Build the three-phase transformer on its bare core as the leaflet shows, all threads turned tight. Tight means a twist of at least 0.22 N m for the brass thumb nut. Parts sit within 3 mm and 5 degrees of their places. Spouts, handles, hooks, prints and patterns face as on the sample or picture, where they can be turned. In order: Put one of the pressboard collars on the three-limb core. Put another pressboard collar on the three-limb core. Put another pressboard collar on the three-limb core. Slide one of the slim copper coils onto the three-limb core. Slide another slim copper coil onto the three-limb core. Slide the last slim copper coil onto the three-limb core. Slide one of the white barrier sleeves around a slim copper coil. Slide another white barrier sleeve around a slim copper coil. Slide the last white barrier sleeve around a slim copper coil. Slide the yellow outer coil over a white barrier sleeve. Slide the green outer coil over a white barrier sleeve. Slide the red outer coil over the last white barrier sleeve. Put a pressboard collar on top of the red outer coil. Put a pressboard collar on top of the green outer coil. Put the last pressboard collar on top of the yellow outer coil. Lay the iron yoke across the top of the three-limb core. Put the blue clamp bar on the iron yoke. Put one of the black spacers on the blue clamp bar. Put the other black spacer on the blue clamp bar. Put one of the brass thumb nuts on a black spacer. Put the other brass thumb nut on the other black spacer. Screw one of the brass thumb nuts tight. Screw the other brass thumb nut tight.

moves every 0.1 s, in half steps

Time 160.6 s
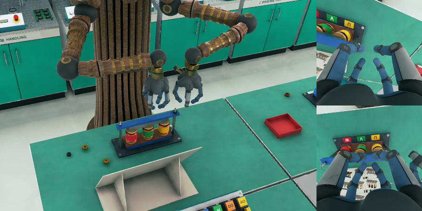C540 R505804617501600500588499453030t500476678i524500677m500525677r476500677e402743606 L548806630500600501509499600044t500531679i531500679m500468679r468500679e624726700

R389510485501506502500 L421474430t500499500i499500500m500501500r502500500
R388512484501506502500e396510522 L419478431498502501500i502500501
R390516483501504502500e394506527 L417478431497502499500
R392518482501504502500e399510533 L417480431497504499500
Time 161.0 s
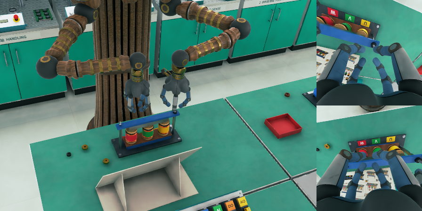C540 R482807614501600500586499450033t500474679i526500679m500526679r474500679e377746611 L531801615500600500511500599040t500530679i530500679m500470679r470500679e611723681

R392518482501506502500e398514541 L417484431
R393522479501506502500e400514546 L418490433500504500500
R396524478500504500500e404510551 L418492433
R397526475500504500500 L418496433498502501500
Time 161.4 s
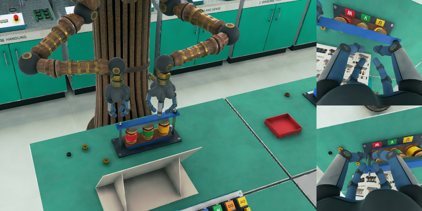C540 R458812609501600500584499446033t500474679i526500679m500526679r474500679e354749622 L512798599500600501513499599041t500530679i530500679m500470679r470500679e594723664

R397528475499506503500 L417500436496502502500
R399530474499506503500 L415506437496504502500
R403534473501504502500e432510558 L416508438
R405538467500504500500e440508557 L417516440497502499500
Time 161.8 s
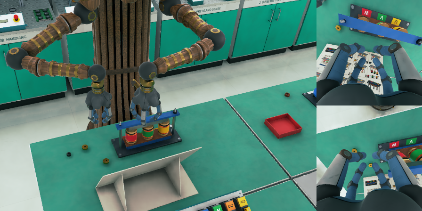C540 R438818603501600500583500444033t500474679i526500679m500526679r474500679e336752635 L496799586500600501515499599041t500530679i530500679m500470679r470500679e574724652

R406540465498506501500e448512556 L417522440497504499500
R410544463498506501500e458512549 L417532445
R412548460499506503500 L418538448496502502500
R420552457499506503500 L422550456496504502500
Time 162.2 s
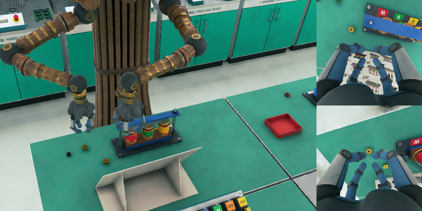C540 R415829594500600500580500440033t500474679i526500679m500526679r474500679e326754647 L475806572500600501517499598041t500530679i530500679m500470679r470500679e551729643

R427558453498506501500 L424558461
R439562450498506501500 L429572472497502499500
R450562450e507522501 L435580481496504500500
R468550457498504501500e512516493 L446588491
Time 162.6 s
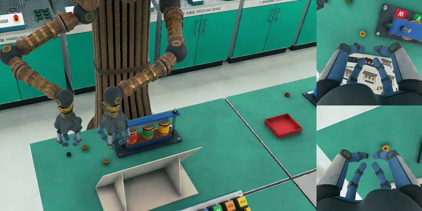C540 R401843582500600501578500437033t500474679i526500679m500526679r474500679e324759652 L458821565501600501520499598041t500530679i530500679m500470679r470500679e529737641

R485536470 L454594499496502502500
R495518485498502501500 L464594507498504501500
L474588516
L484572518
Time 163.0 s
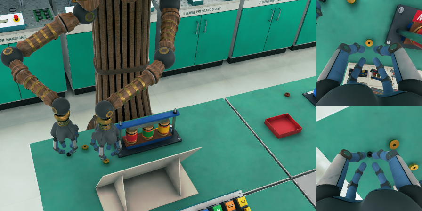C540 R398849578500600500577500436033t500474679i526500679m500526679r474500679e325761651 L449841565500600501522499598041t500530679i530500679m500469679r470500679e516748642

L489552516
L497526508
L501508506498502501500
L502498504
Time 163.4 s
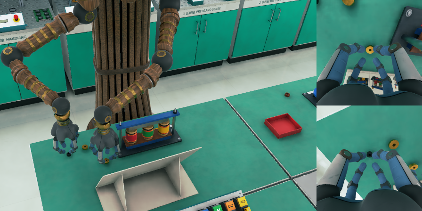C540 R398848578500600500577500436033t500474679i526500679m500526679r474500679e325761651 L447849567500600500523500597041t500530679i530500679m500470679r470500679e515752643

hold
R501498502
hold
L503496503
R505498502 L504496505
L504496505
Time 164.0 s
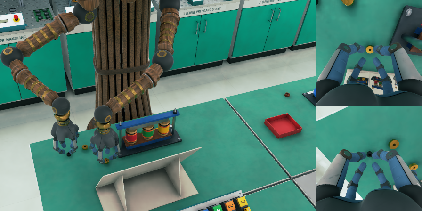C540 R398849578500600500576500436033t500474679i526500679m500526679r474500679e325761651 L448848567500600500523500597041t500530679i530500679m500470679r470500679e516752643

hold
hold
R499522503
R499544503
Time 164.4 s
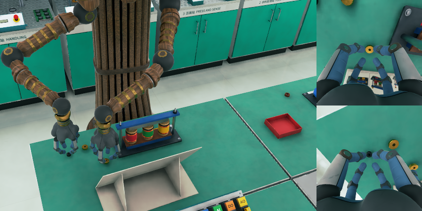C540 R399850578500600500577500436033t500474679i526500679m500526679r474500679e326763651 L448848567500600500523500597041t500530679i530500679m500470679r470500679e516752643

R502546504
R502534504t500503500i497500500m500497500r503500500
R501520502t500506500i495500500m500495500r505500500
Ri495500500m500495500r505500500
